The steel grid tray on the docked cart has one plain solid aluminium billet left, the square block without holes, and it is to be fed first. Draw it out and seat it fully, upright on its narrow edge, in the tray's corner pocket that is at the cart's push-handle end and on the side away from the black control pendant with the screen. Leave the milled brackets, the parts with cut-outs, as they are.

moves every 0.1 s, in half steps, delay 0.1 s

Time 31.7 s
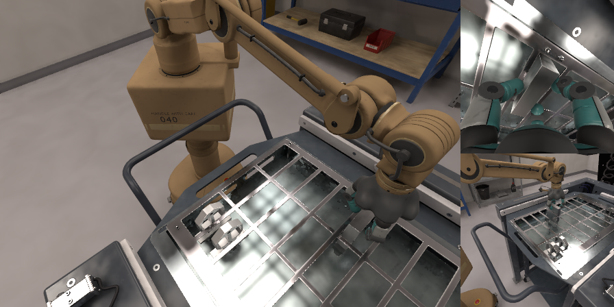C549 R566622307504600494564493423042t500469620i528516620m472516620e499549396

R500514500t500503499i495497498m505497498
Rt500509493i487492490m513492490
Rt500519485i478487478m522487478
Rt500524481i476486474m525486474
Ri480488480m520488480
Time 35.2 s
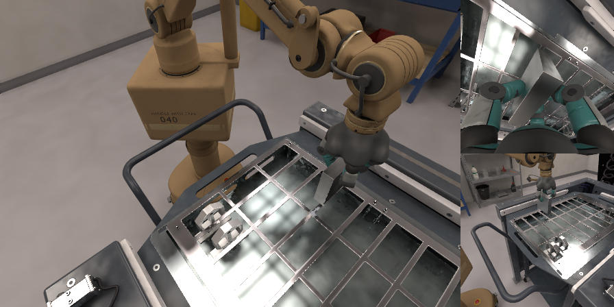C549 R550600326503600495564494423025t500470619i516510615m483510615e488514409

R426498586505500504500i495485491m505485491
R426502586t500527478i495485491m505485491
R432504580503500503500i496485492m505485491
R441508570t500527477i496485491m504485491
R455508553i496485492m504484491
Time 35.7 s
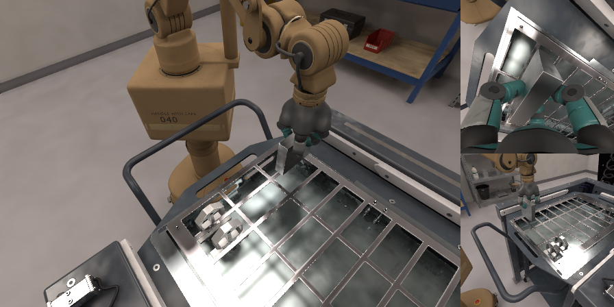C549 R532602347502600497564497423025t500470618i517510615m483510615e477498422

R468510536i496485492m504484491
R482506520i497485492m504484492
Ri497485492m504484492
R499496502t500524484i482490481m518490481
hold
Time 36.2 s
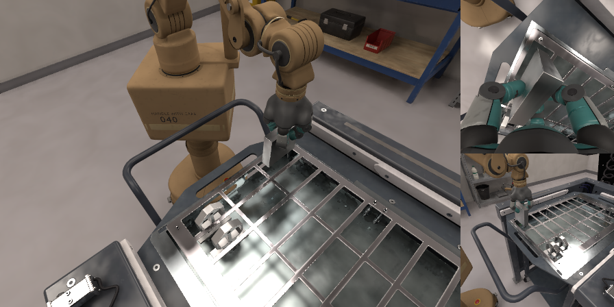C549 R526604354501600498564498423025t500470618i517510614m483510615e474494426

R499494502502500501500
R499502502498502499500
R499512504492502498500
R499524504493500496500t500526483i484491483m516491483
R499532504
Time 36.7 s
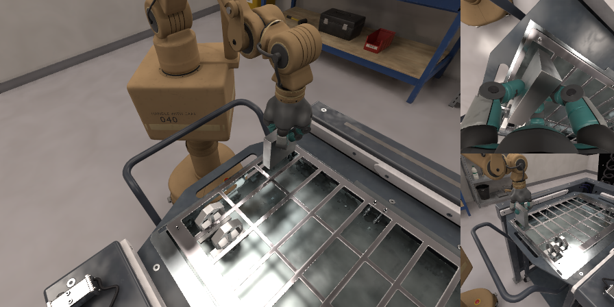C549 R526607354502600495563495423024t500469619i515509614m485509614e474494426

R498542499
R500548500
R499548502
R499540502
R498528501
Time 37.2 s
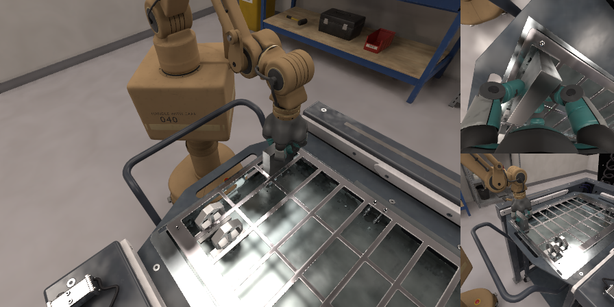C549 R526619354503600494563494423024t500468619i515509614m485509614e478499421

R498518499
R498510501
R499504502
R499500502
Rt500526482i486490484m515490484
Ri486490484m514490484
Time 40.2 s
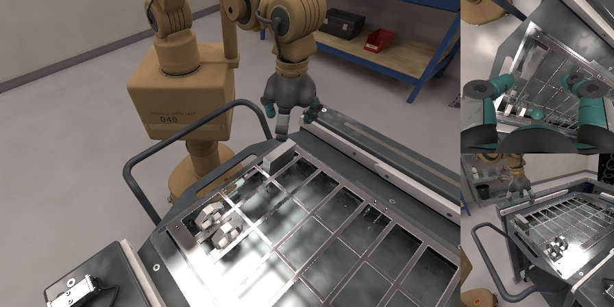C549 R526592354503600494563493423078t500451620i542525620m457525620e469489433

hold
hold
hold
hold
hold
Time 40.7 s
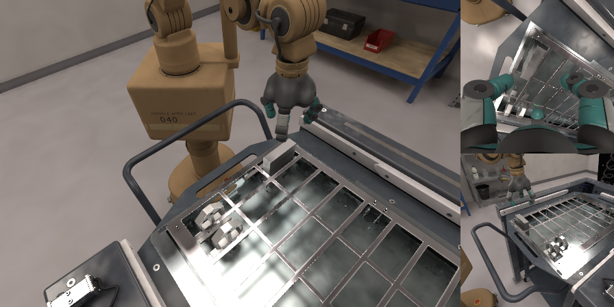C549 R526592354503600494563493423078t500451620i542524620m457525620e469489433

done
